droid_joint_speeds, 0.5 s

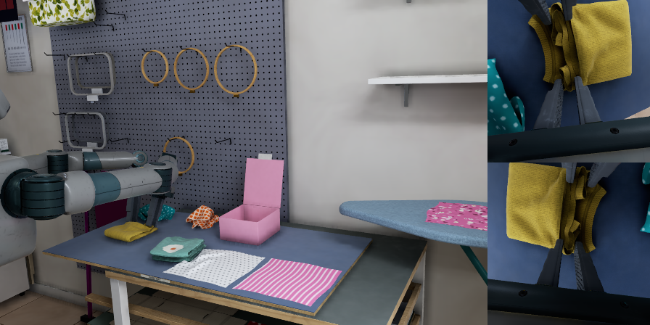R joints 84 8 -85 46 101 -102 -48, 693 -57 47, -37 11 -92, 93 -2 -37, 20. L joints 87 6 -94 42 108 -100 -56, 699 55 47, -37 -9 -92, -93 6 37, 20. Torso joints 525. Base. Camera -734 -1326 657, 85 49 -20, 49 -87 -4

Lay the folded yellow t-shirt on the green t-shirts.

[0.05, 0.02, 0.01, 0.04, -0.02, 0.01, 0.02, 0.84, 0.07, 0.03, -0.03, 0.07, 0.03, 0.06, 0.05, 0.84, -0.002, 0.000, 0.000, 0.000]
